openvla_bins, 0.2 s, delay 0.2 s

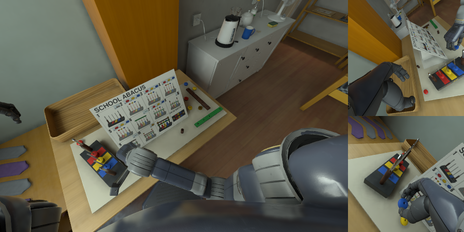R -192 201 569, 0 54 84, -83 -47 30, 22, tips 15 28 124, 24 64 126, 6 64 126, -10 41 57, -21 40 52. L -520 30 388, 0 54 84, -62 66 -42, 46, tips 15 -16 124, 24 -77 125, 7 -77 125, -10 -40 66, -22 -39 60. Base. Head -11 57. Camera 690, 0 -54 -84

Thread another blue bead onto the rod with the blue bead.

103 115 105 129 115 107 18 128 128 128 128 128 128 128 128 128 128 129 127 128 129 127 128 128 128 128 128 128 123 128 128 128 128 128 128 128 128 128 128 128 128 128 128 128 128 128 128 128 128
